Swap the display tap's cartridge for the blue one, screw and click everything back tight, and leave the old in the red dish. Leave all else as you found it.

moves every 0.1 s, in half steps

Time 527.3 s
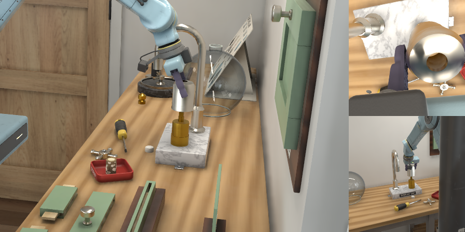C519 R515601602541591496492499400056e420519605

hold
hold
R500506500
R499512502
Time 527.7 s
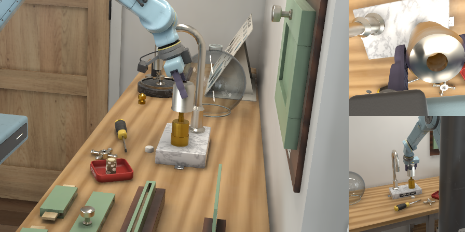C519 R515602602541591496492500400056e420519604

R499522502
R500528500
R501536498
R500542500
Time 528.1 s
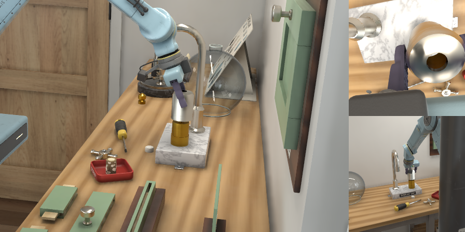C519 R515609602541591496492500400056e422521604

R499542502
R498538499
R498530499
R500524500
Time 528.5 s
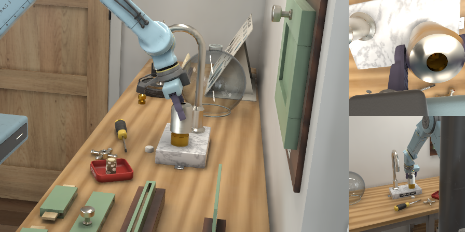C519 R514617602541591496492500400056e426524605

R500512500
hold
hold
R500502500
R498508499
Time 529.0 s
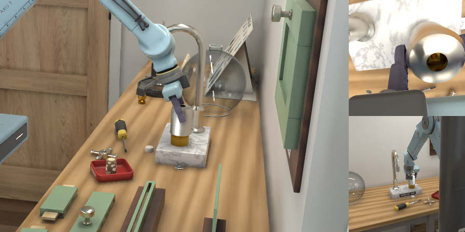C519 R514618602541591496492500400056e426524605

R498510499
R500510500
R500510500
R500510500
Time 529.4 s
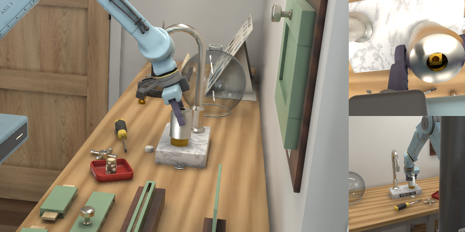C519 R514620602541591496492500400056e427525605

R500510500
R500512500
R500510500
R500510500
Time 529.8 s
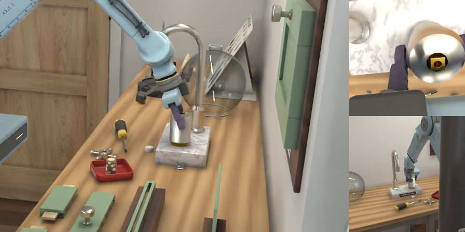C519 R514623602541591496492500400056e429526605

R500510500
R500510500
R500510500
R500510500
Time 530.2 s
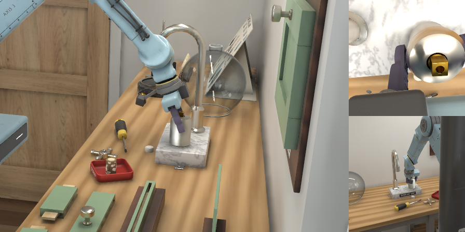C519 R514625602541591496492500400056e430527605

R500508500
hold
hold
R500500500
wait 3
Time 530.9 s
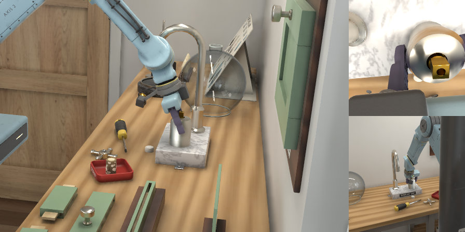C519 R514626602541591496492500400056e430527605

R500500500500500500512
hold
hold
hold
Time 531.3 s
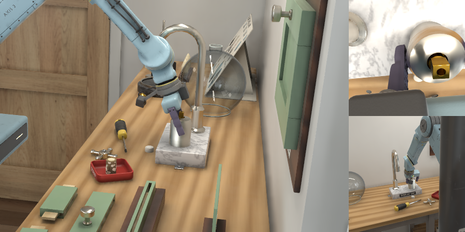C519 R514626602541591496492500400068e430527605

R500490500
R499462502
R490434499500498500476
R469416484499494502500
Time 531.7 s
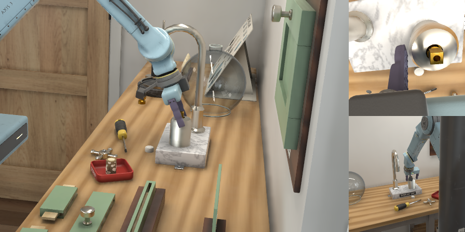C519 R514620603541591496492500400068e426524605

R443416468499488504500
R420426455499482504500
R403442448500478506500
R393462447500476506500
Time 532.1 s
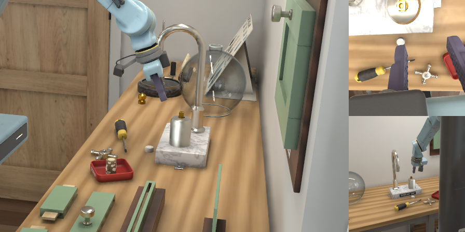C519 R497602593538592501505499400044e408512596

R388492456500476506500
R389532473500476506500
R398566486499476504500
R409588498499478504500
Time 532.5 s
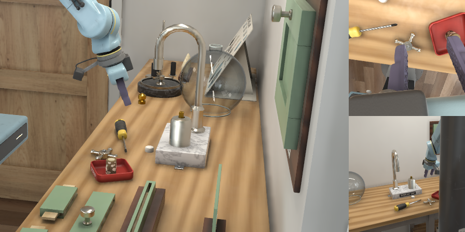C519 R473607586534594507523499403044e394507591

R420600507501480504500
R429606514501482502500
R433600513501484502500
R445580510501488502500
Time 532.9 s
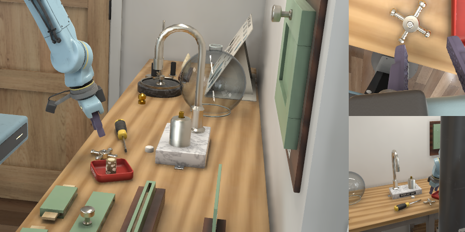C519 R457629588531594512536500407044e398511581

R462554507499492502500
R482526503500496500500
R496506501
hold
